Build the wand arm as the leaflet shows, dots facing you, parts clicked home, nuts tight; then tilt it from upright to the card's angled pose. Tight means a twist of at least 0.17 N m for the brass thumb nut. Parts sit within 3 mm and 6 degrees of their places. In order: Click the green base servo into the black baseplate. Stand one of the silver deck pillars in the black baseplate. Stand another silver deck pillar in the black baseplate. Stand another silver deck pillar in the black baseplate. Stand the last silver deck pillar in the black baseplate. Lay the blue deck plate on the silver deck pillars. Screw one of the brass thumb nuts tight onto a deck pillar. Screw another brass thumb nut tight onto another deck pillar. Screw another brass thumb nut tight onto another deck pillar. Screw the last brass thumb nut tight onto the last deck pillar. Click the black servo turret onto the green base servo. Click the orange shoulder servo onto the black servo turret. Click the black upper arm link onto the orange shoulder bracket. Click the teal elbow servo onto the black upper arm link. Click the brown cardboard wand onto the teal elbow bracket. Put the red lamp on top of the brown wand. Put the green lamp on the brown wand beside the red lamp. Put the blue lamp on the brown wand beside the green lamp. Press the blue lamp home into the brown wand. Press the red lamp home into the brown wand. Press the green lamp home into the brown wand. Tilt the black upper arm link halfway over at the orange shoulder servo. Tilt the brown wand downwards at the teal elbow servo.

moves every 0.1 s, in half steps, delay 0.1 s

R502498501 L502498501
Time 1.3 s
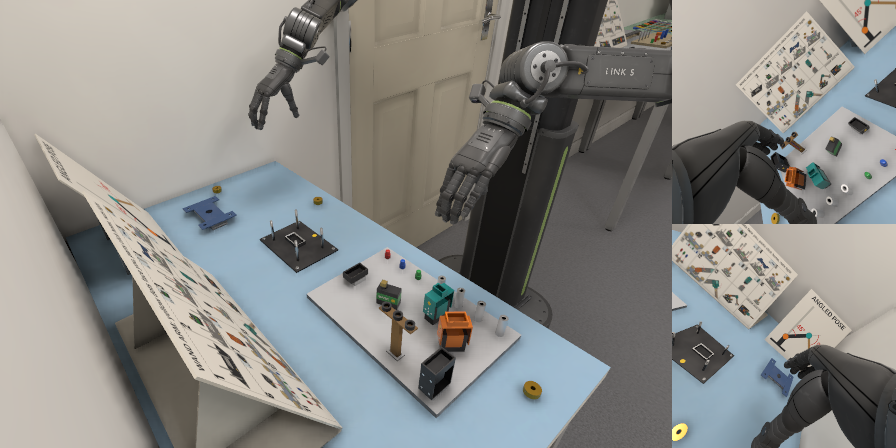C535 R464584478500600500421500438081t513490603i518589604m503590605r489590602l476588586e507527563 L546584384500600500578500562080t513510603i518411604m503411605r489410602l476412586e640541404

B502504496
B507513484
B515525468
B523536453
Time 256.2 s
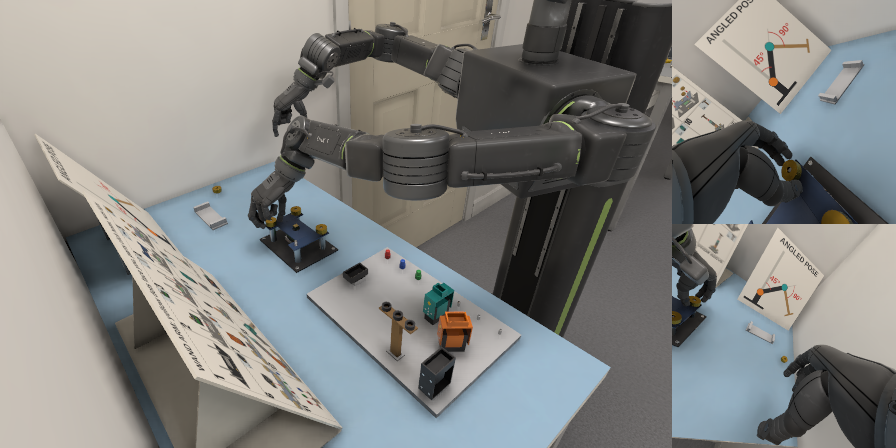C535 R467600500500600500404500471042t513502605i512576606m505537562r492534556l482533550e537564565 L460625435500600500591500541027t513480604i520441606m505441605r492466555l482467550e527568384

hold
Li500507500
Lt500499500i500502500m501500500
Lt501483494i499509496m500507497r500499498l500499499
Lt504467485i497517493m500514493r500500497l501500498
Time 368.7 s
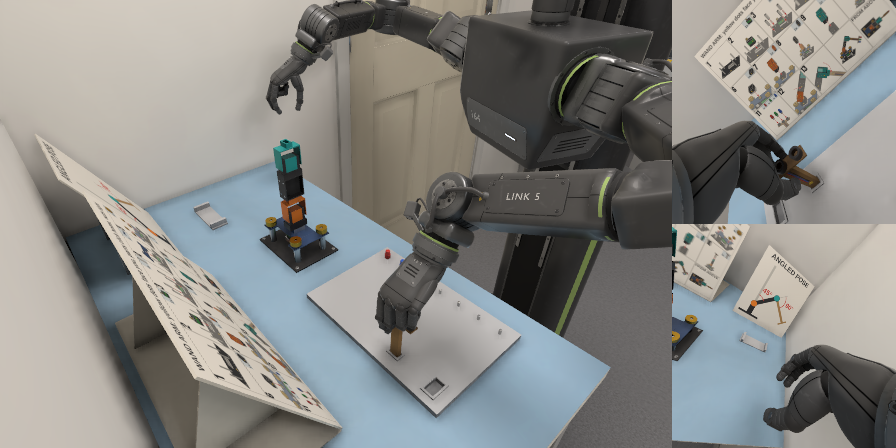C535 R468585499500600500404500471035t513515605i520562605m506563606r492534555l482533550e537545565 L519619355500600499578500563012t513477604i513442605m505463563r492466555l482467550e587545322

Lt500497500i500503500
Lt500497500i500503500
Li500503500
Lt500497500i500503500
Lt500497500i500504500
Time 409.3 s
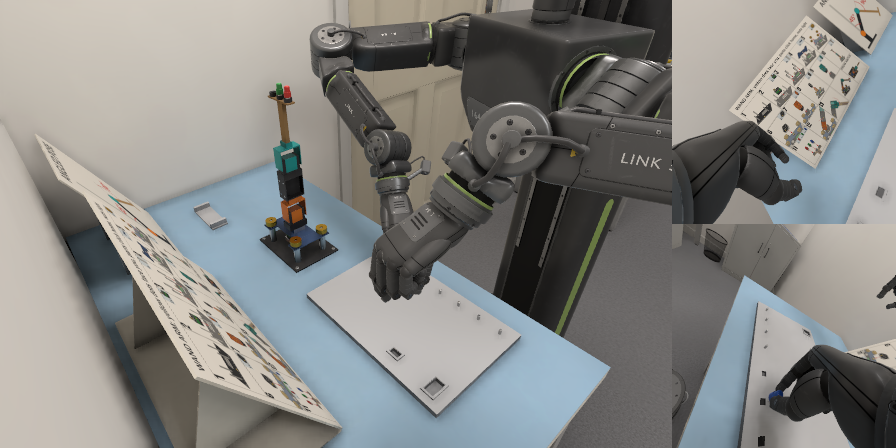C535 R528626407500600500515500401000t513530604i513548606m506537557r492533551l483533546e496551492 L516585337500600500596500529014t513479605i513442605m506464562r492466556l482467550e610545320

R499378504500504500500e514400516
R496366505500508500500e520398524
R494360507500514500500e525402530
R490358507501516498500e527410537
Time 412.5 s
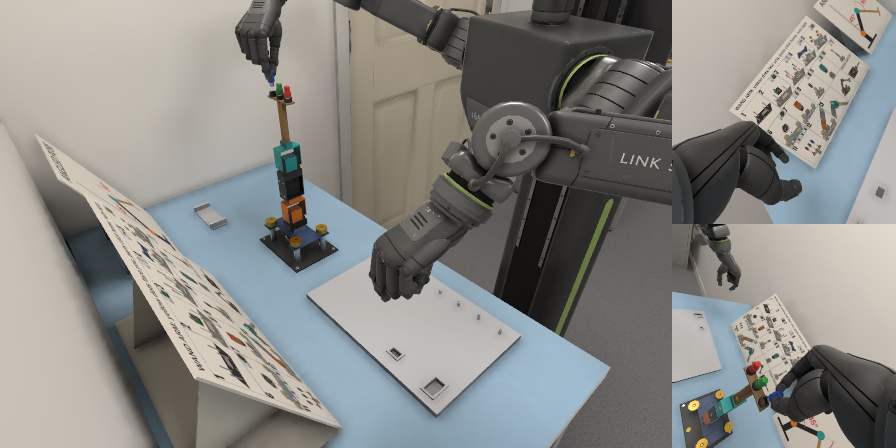C535 R470547436501600500464500407000t511530604i513548606m506538555r491535549l482534544e508522523 L516585337500600500596500529014t513479605i513442605m506464562r492466556l482467550e610545320

hold
R503500503499500496500
R503504503498500493500
R501508502
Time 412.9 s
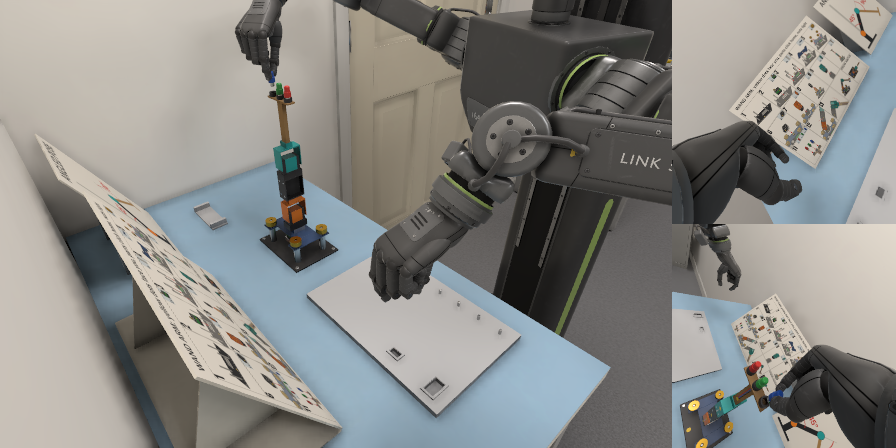C535 R470547436501600499464500407001t512530604i513548606m506538555r491535549l482534544e508522523 L516585337500600500596500529014t513479605i513442605m506464562r492466556l482467550e610545320

R501512502499500496500
R501514502
R501514502
R501514502e501500502
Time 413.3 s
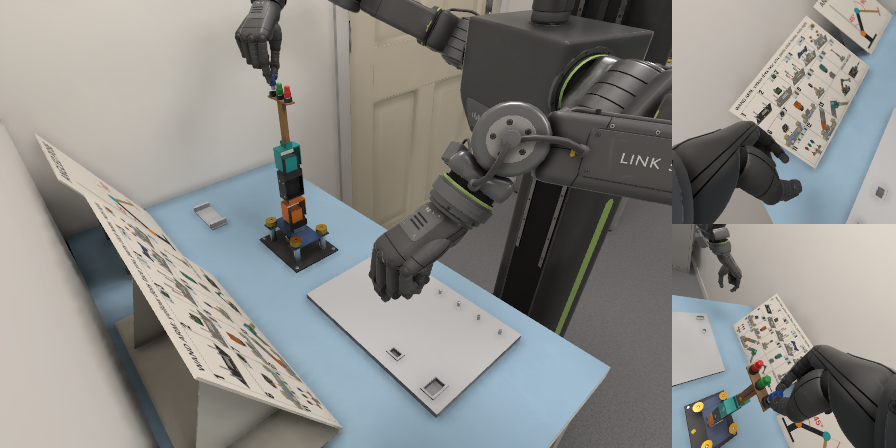C535 R470549436504600499464500407001t512530604i513548606m506538555r491535549l482534544e507523523 L516585337500600500596500529014t513479605i513442605m506464562r492466556l482467550e610545320

R501512502
hold
hold
hold
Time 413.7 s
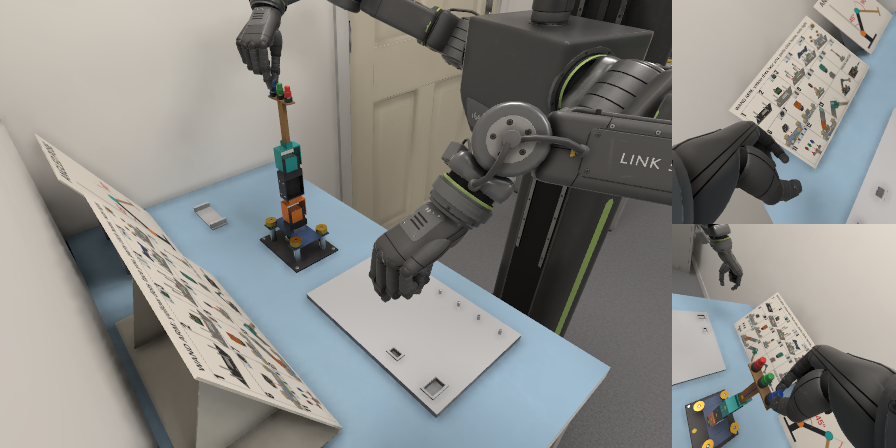C535 R470551436504600499464500407000t512530604i513548606m506538555r491535549l482534544e507523524 L516585337500600500596500529014t513479605i513442605m506464562r492466556l482467550e610545320

Rt501505499i501495498
Rt500502500i500498500
Rt500499500i500501500
Rt500499500i500501500
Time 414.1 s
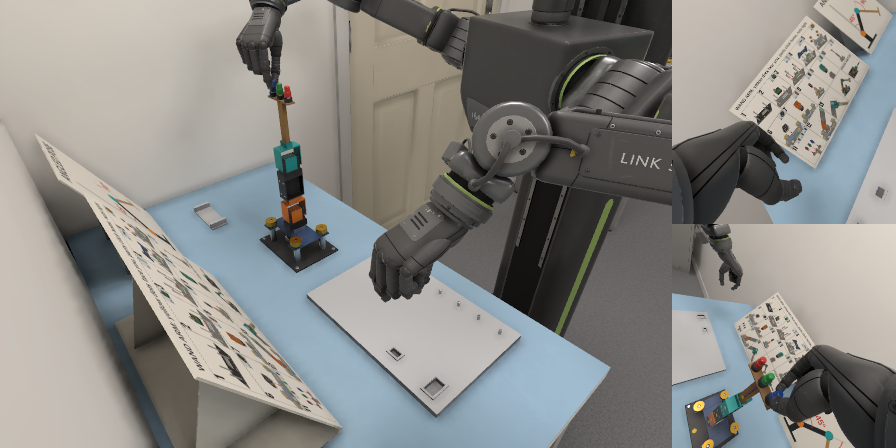C535 R470551436504600499464500407001t512529604i513548606m506538555r491535549l482534544e507523524 L516585337500600500596500529014t513479605i513442605m506464562r492466556l482467550e610545320

Rt500498500i500502500
Rt500498500i499503500
Rt500494500i499508500m500500501r500500501l500500501
Rt500489500i499512500m500500502r500499504
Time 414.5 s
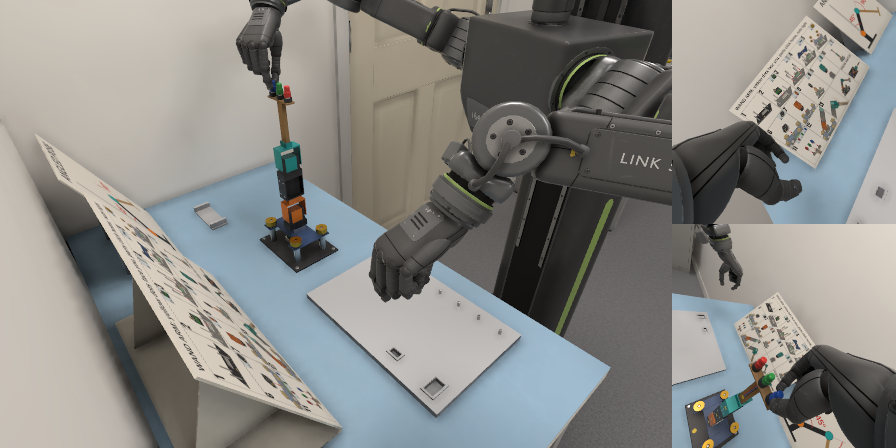C535 R470551436504600499464501407004t512527604i513550606m506538555r491535549l482534544e507523524 L516585337500600500596500529014t513479605i513442605m506464562r492466556l482467550e610545320

Rt501484500i500515500m500498504l501498503
Rt501489500i500512500r500500503
Rm500500505r500500503l501499502
Rt500498500r500500502l500500501
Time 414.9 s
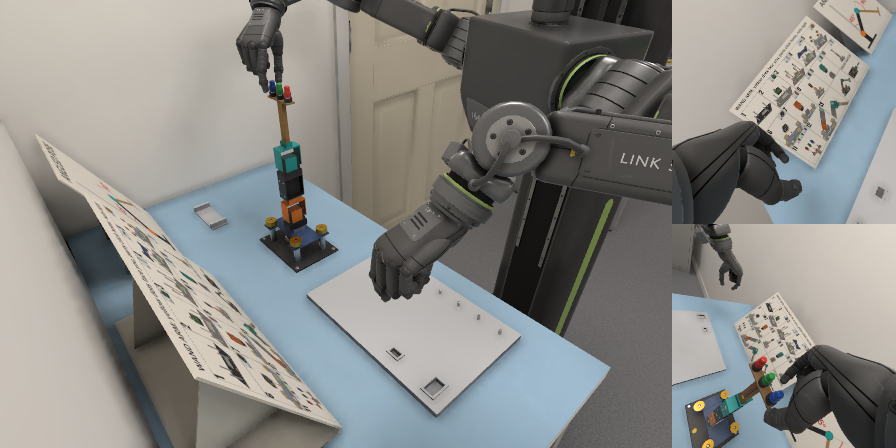C535 R470551436504600499464501407025t513513605i513565606m506536558r492534552l482532547e507523524 L516585337500600500596500529014t513479605i513442605m506464562r492466556l482467550e610545320

Rr500500502l500500501
Rl500500501
Rm500500501r500500501l500500501
Rl500500501
hold
Rl500500501
hold
R501494502l500501501
R501486502
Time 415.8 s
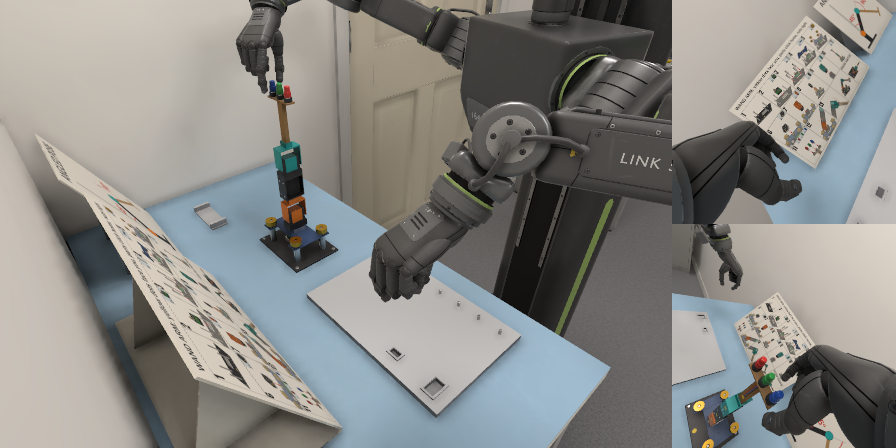C535 R470551436504600499464501407029t513511605i512568606m506537562r492534555l482532550e507523524 L516585337500600500596500529014t513479605i513442605m506464562r492466556l482467550e610545320

R501470502
R501458502498500501500
R503460503490504506500
R505472505481508509500
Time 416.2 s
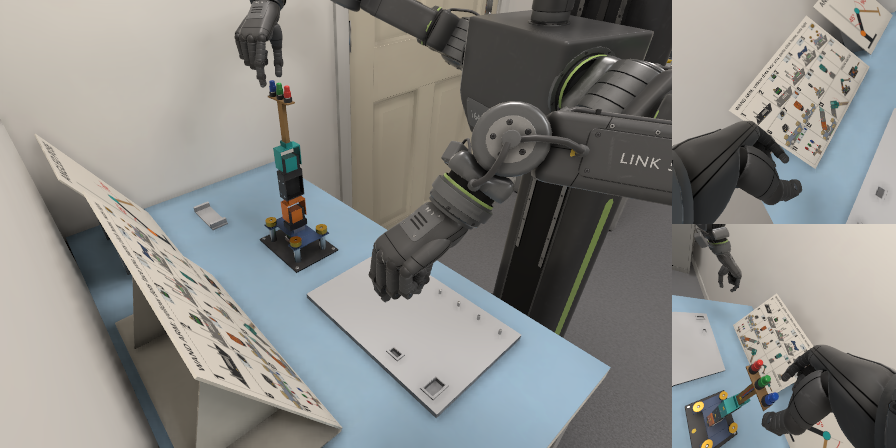C535 R470548436504600499464500407029t513511605i512568606m506537562r492534555l482533550e508522523 L516585337500600500596500529014t513479605i513442605m506464562r492466556l482467550e610545320

R507486510469512514500
R510494515462514516500
R514500518459516520500
R516504517457518521500
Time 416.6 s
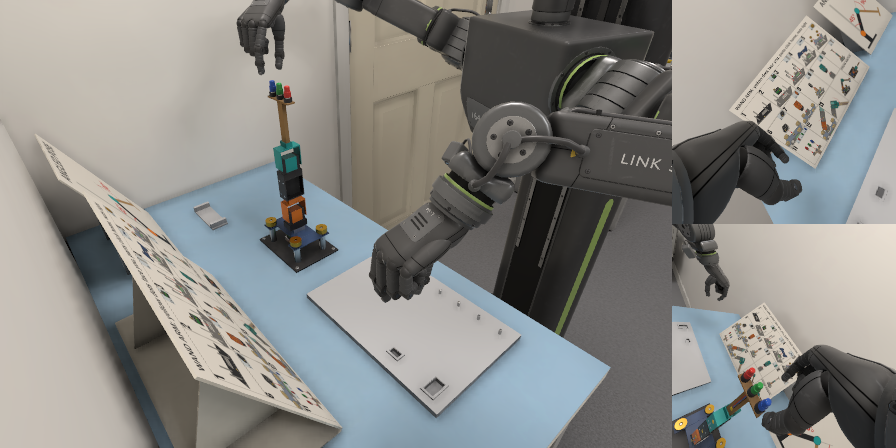C535 R470544437497599485459485410029t513511605i512568606m506537562r492534555l482533550e510524530 L516585337500600500596500529014t513479605i513442605m506464562r492466556l482467550e610545320

R518508516456518523500
R517510513458516524500e534530564
R517510513458516524500
R517510513459516526500
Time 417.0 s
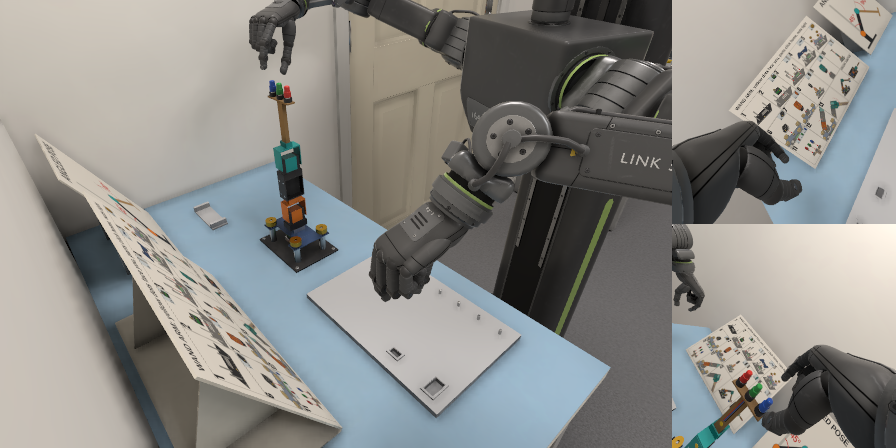C535 R472545438482591463454459421029t513511605i512568606m506537562r492534555l482533550e515530542 L516585337500600500596500529014t513479605i513442605m506464562r492466556l482467550e610545320

R520512512459516526500
R518514511461514528500
R518514509461514528500
R516514509460516530500
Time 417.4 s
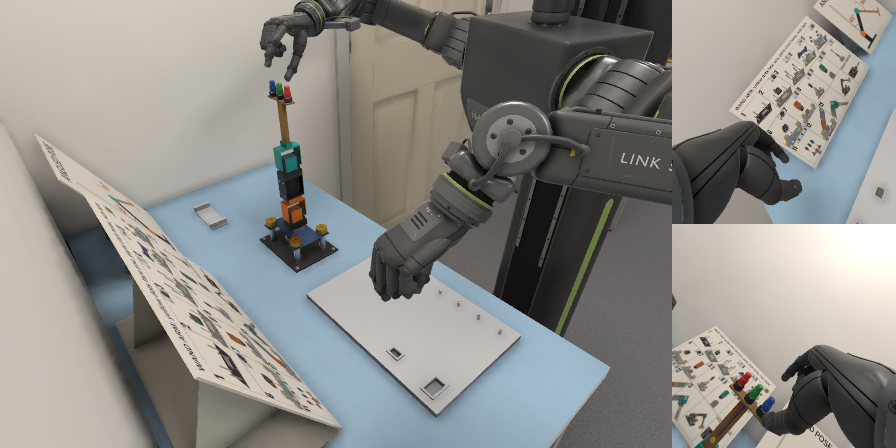C535 R473547440465577447455437437029t513511605i512568606m506537562r492534555l482533550e519537550 L516585337500600500596500529014t513479605i513442605m506464562r492466556l482467550e610545320

R514514510462516531500
R512514510462518531500
R512514510462518533500
R510514507464518533500
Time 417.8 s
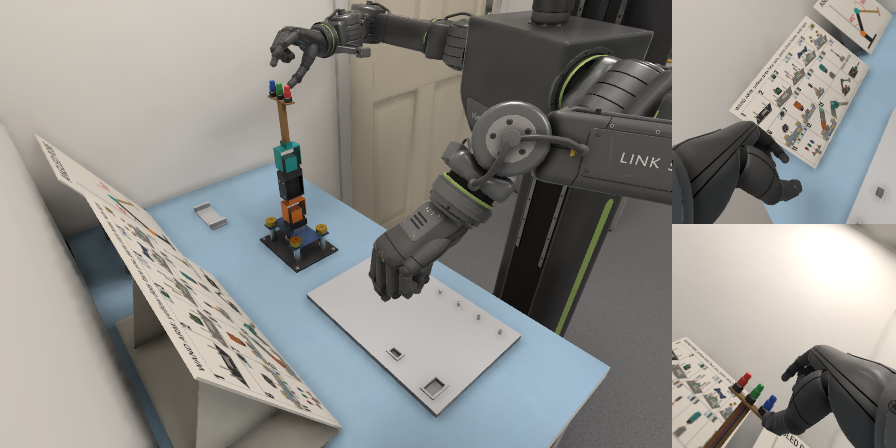C535 R475549441449558437462419455029t513511605i512568606m506537562r492534555l482533550e520550553 L516585337500600500596500529014t513479605i513442605m506464562r492466556l482467550e610545320

R510516507463518535500
R509518505465518536500
R507518504465518536500e490572476
R507518504467518536500e488566470
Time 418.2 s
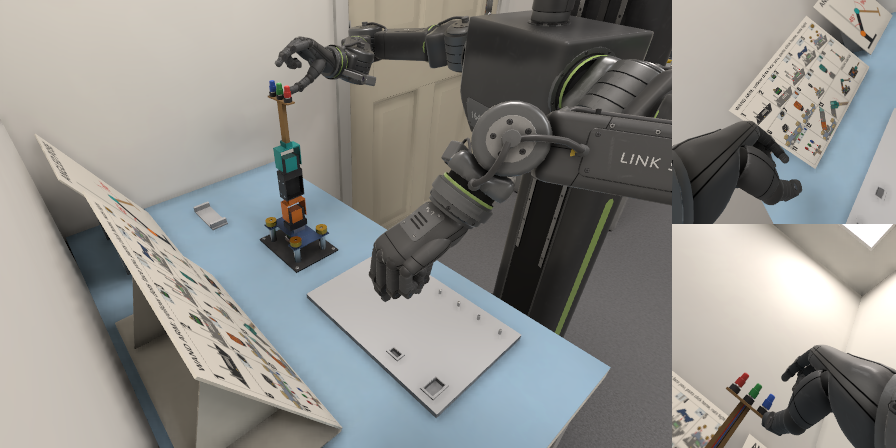C535 R476551441434534433476406476029t513511605i512568606m506537562r492534555l482533550e519563551 L516585337500600500596500529014t513479605i513442605m506464562r492466556l482467550e610545320

R505516504470516533500e488558468
R504516501475514530500e488552468
R504516499482510520500
R502516501490506512500
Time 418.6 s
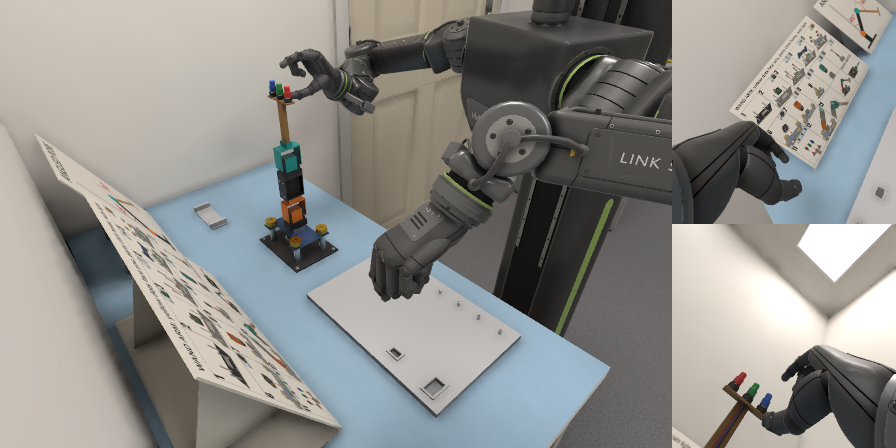C535 R477553442424510436492400494029t513511605i512568606m506537562r492534555l482533550e518572547 L516585337500600500596500529014t513479605i513442605m506464562r492466556l482467550e610545320

R502512501
hold
R501502502
hold
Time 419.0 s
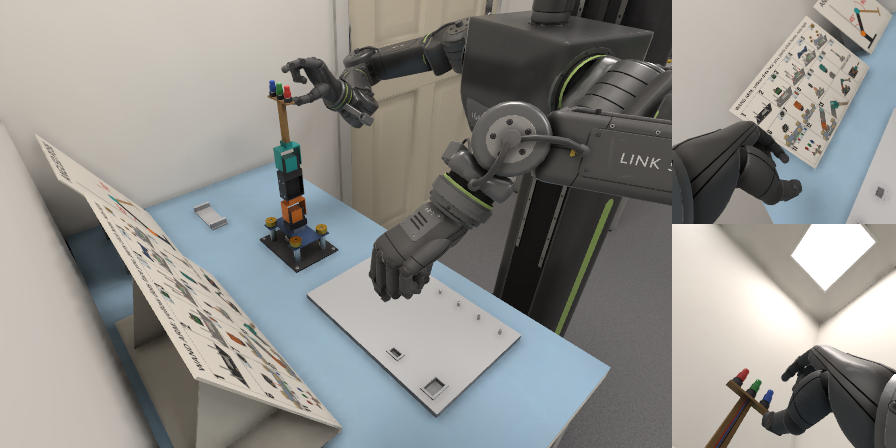C535 R477555442422503438497400498029t513511605i512568606m506537562r492534555l482533550e517575545 L516585337500600500596500529014t513479605i513442605m506464562r492466556l482467550e610545320

hold
R483498487
R466498474
R462498471
R473498478
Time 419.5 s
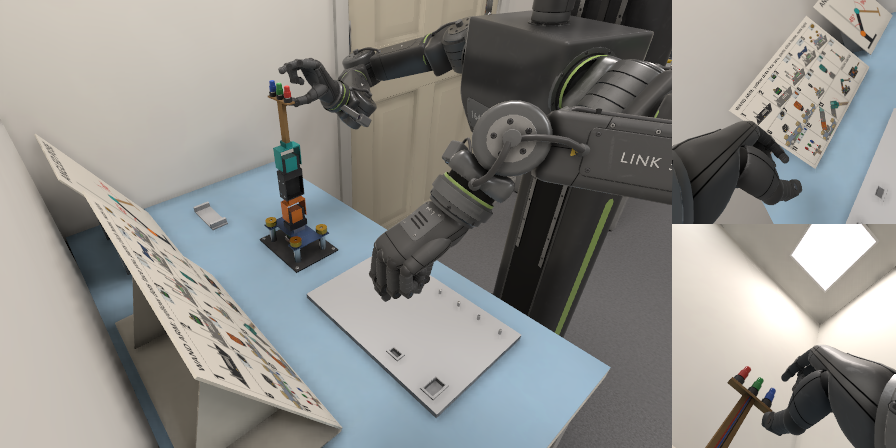C535 R475555440422503438497400498029t513511605i512568606m506537562r492534555l482533550e516576543 L516585337500600500596500529014t513479605i513442605m506464562r492466556l482467550e610545320

R486498490
hold
hold
hold
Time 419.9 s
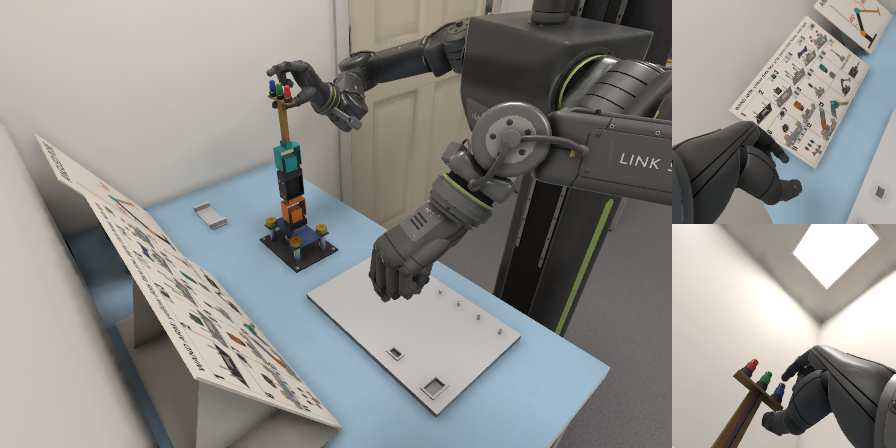C535 R471555437422503438497400498029t513511605i512568606m506537562r492534555l482533550e514577540 L516585337500600500596500529014t513479605i513442605m506464562r492466556l482467550e610545320

hold
Rt500506500i500495500
Rt500511500i500489500
Rt500512500i500487500
Rt500511500i500492500
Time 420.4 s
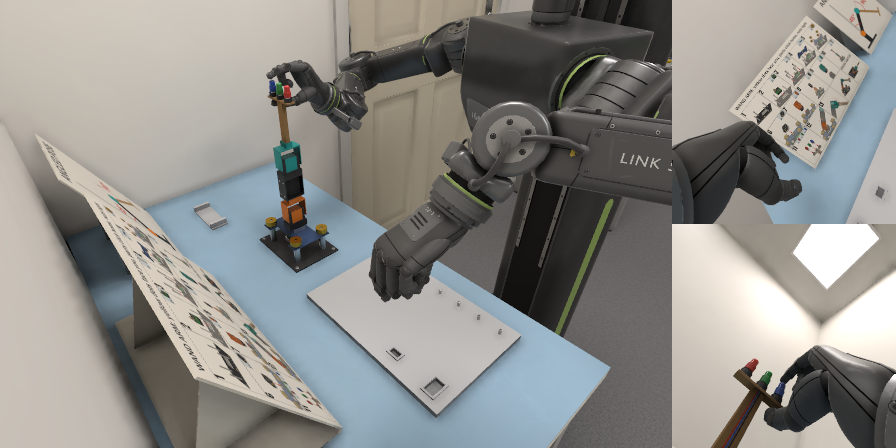C535 R471555437422503438497400498019t513518605i512561606m506537562r492534555l482533550e514577540 L516585337500600500596500529014t513479605i513442605m506464562r492466556l482467550e610545320

Rt500503499i501494498
Rt501516495i503480493m500500498r500500499l500500498
Rt503531486i506466484m500500497r500500497
Rt506542477i509458475l501500498
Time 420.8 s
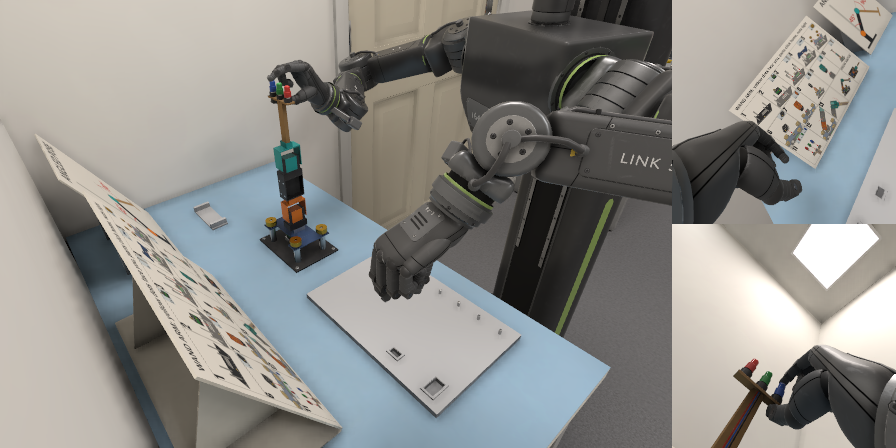C535 R471555437422503438497400498014t512521604i512558605m506537561r492534555l482533549e514577540 L516585337500600500596500529014t513479605i513442605m506464562r492466556l482467550e610545320

Rm500500497l501501498
Rt506541477i509459474r500500498
Ri509458474m500500497r500500498l500500498
Rr500500498l500500498
Rm500500497r500500498
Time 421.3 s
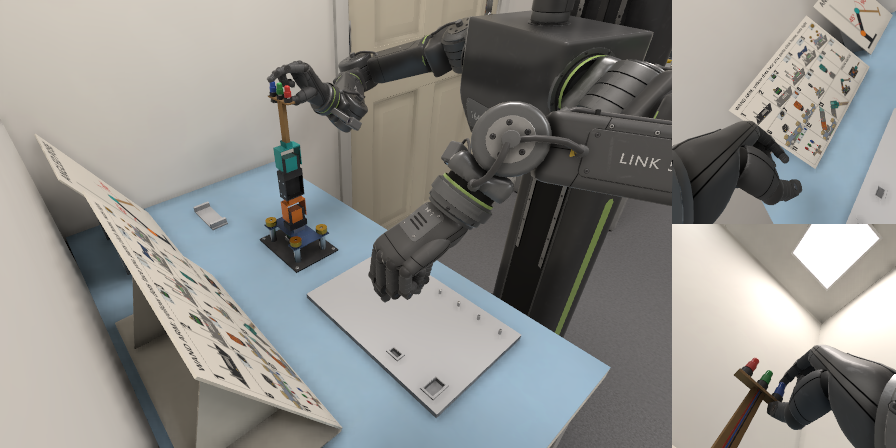C535 R471555437422503438497400498012t513523604i512557605m506537558r492534551l482534547e514577540 L516585337500600500596500529014t513479605i513442605m506464562r492466556l482467550e610545320

hold
Rm500500498r500500498l500501498
hold
Rm500501498r500501498
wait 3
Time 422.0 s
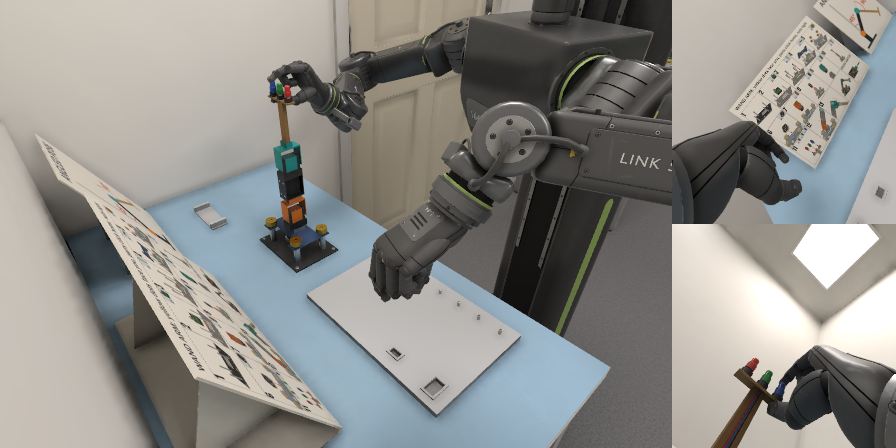C535 R471555437422503438497400498013t513523604i513557605m506538553r492535548l482535543e514577540 L516585337500600500596500529014t513479605i513442605m506464562r492466556l482467550e610545320

hold
R503496503
Rr500501499l500500499
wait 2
Rt502523492i504476491
Rt500501500i500500501r500499501l500500501
Rt500499500i500501500
Ri500502500
Rt500500499i500502499
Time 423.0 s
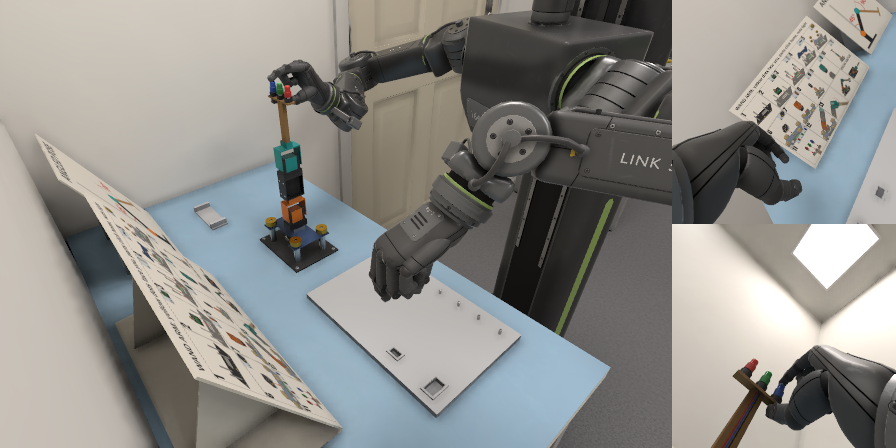C535 R471555437422503438497400498016t513519605i513558606m506538553r492535548l482535543e514577540 L516585337500600500596500529014t513479605i513442605m506464562r492466556l482467550e610545320

Rt500499500i500503500
Rt500492499i500508500m500499503r500500502l500500501
Rt500489500i500509500m500498506r500501504l501498503
Rt500493500i500505500m500498506r500499505
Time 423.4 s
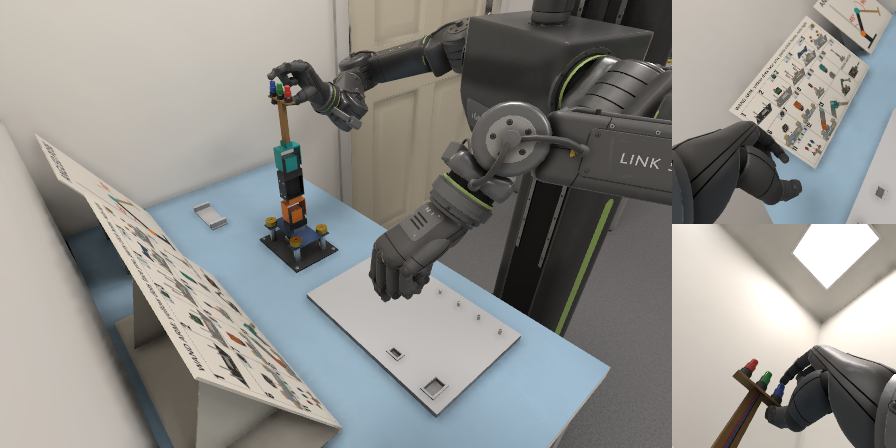C535 R471555437422503438497400498021t513517604i513562605m506538553r492535548l481535544e514577540 L516585337500600500596500529014t513479605i513442605m506464562r492466556l482467550e610545320

Rt500498500i500502500m499500505r500499502l500499502
Rt500501500m499501504r499500502l500500501
Rr500500502l500500501
Rm500500502r500500502l500500501
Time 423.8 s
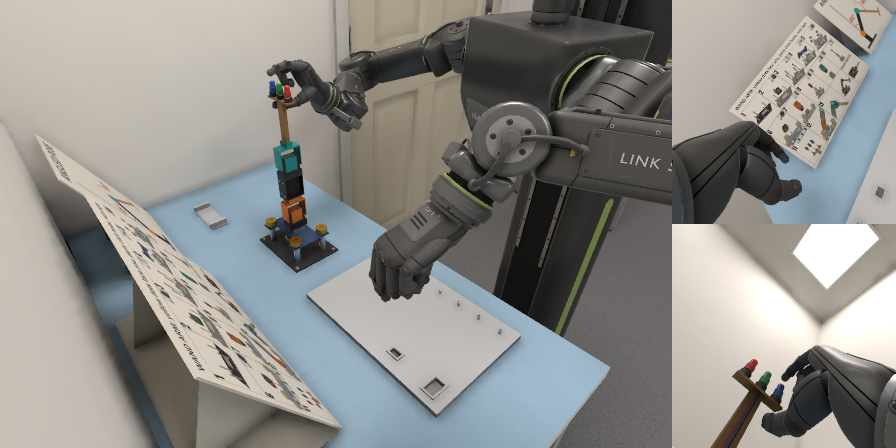C535 R471555437422503438497400498029t513510604i513568605m505537560r492534552l482533547e514577540 L516585337500600500596500529014t513479605i513442605m506464562r492466556l482467550e610545320

Rr500500502l500500501
R505498504l500500501
R509498507r500500501l500500501
R515500513l500500501
R524500519l501500501
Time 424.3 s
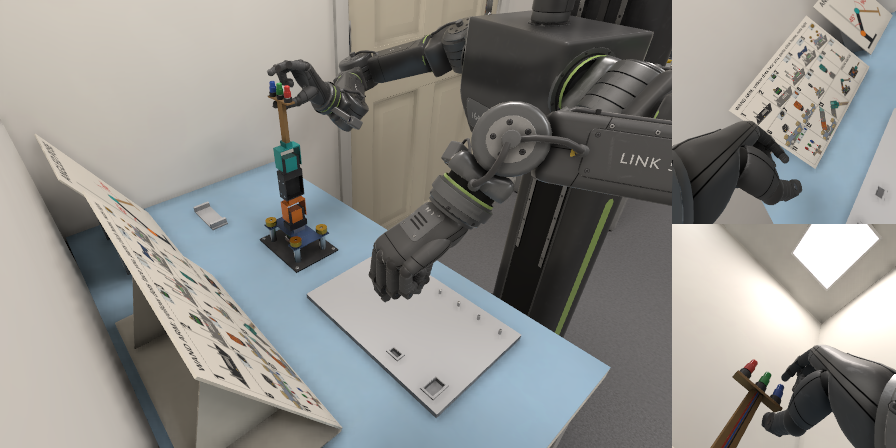C535 R471555437422503438497400498029t513511604i513568605m505537562r492534555l482533548e514577541 L516585337500600500596500529014t513479605i513442605m506464562r492466556l482467550e610545320

R538500498l501500501
R557498458e478516459
R556498433l500500501
R532498438
